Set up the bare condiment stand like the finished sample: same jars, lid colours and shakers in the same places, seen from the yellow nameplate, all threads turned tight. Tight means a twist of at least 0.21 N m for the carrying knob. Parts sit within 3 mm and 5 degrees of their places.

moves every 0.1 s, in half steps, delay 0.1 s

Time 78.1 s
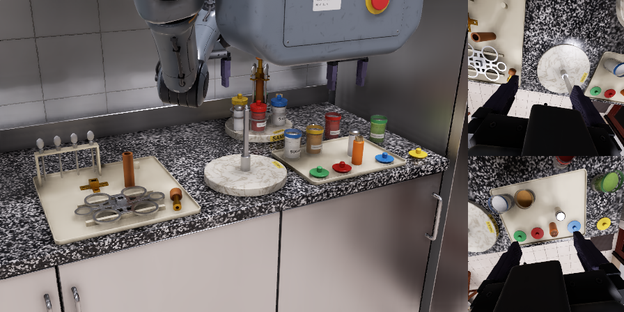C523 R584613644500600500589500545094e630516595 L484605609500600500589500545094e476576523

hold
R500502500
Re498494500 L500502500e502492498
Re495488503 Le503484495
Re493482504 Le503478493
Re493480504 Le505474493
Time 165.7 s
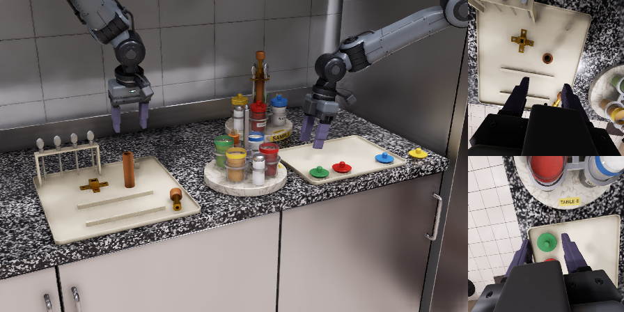C523 R558646609480598490454500589047e645547603 L435623581491598519590500545059e413503517

R518546506
R506534501
R500518500
hold
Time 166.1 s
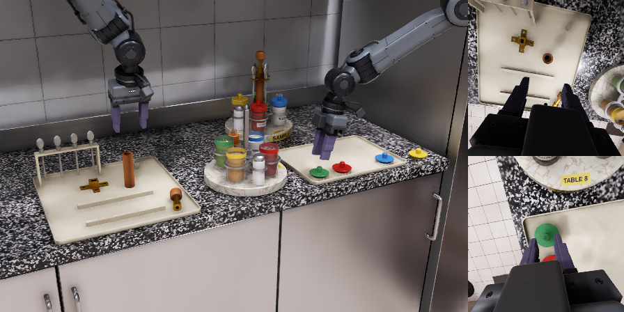C523 R564656610481598491455500589030e644547604 L435623581491598518590500545059e413503517

R500500500
hold
R500504500
R500520500
R500536500
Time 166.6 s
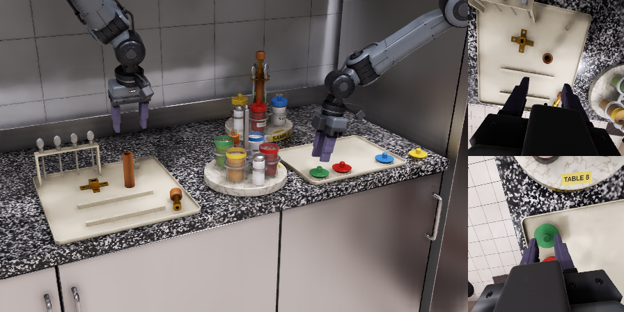C523 R564657610481598491455500589030e643548604 L435623581491598519590500545059e413503517

R500540500
R500536498
R500522500
hold
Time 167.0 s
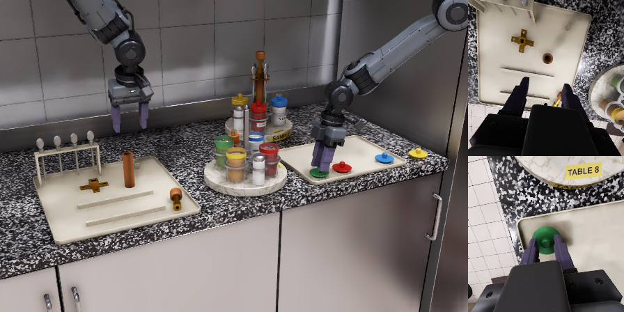C523 R564665610481598491455500589030e639550604 L435623581491598518590500545059e413503517

hold
R502500500500502500479
hold
R500500500500500500500
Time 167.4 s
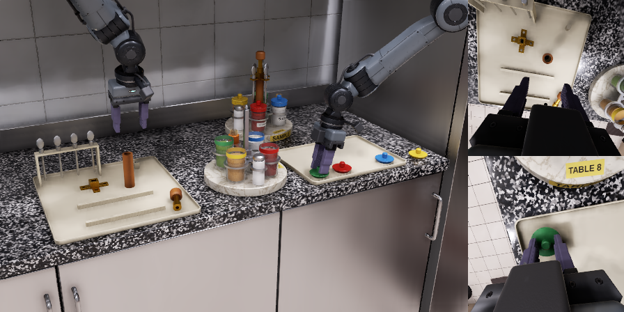C523 R563666610481598491455500589030e639551604 L435623581491598519590500545059e413503517

hold
hold
hold
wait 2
R500480500
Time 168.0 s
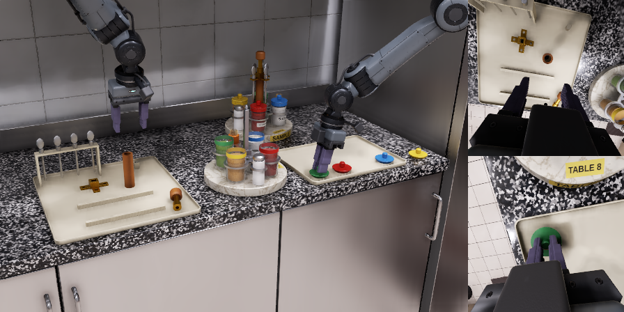C523 R564666610481598491455500589015e639551604 L435623581491598519590500545059e413503517

R500458500
R500432500
R494410501
R477400507500504500500
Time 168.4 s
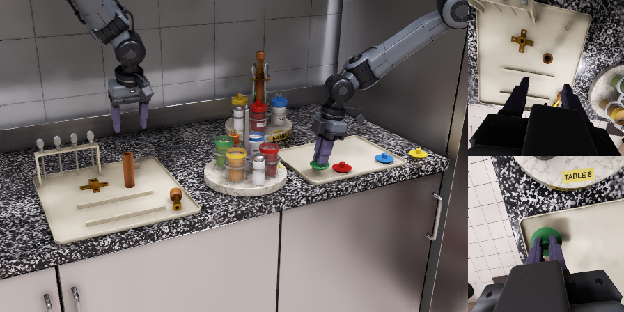C523 R563657610481598491455500589015e644548604 L435623581491598519590500545059e413503517

R454402514500510500500
R423426521500516500500
R400452529500522500500
R388466531498524500500
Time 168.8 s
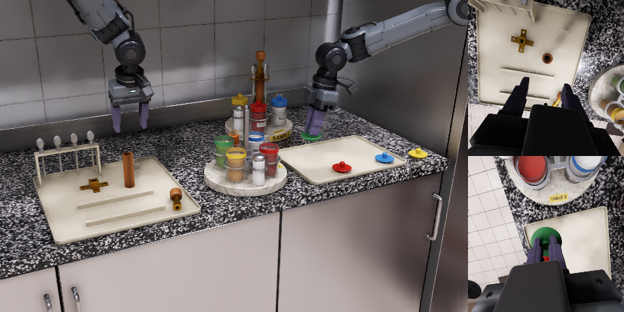C523 R554637613481598492462500592015e644548602 L435623581491598519590500545059e413503517

R388474531498522500500
R388474529500524500500
R387474525502524500500
R388474505500524500500
